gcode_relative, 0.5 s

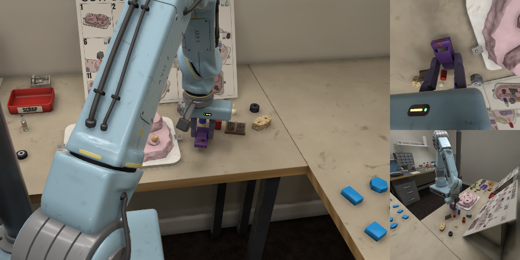R 300 421 38, 0 0 -100, -96 29 0, 29. Camera 134 -321 631, 17 77 -61, 98 -18 4

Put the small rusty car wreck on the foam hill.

G91 G1 X-10.2 Y-5.3 Z51.5 A-0.3 B0.2 C10.1 S23.5
